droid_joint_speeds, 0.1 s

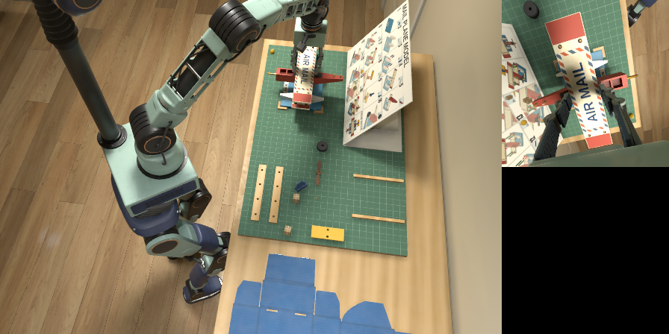R joints 6 39 27 83 -19 63 -31, 581 119 1006, 0 0 -100, -82 57 0, 59. Torso joints 378. Base. Camera -35 -756 2176, 21 45 -87, 90 -44 -1

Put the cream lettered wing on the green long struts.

[0.00, 0.00, 0.00, 0.00, 0.00, 0.00, 0.00, 0.61, 0.000, 0.000, 0.000, 0.00]
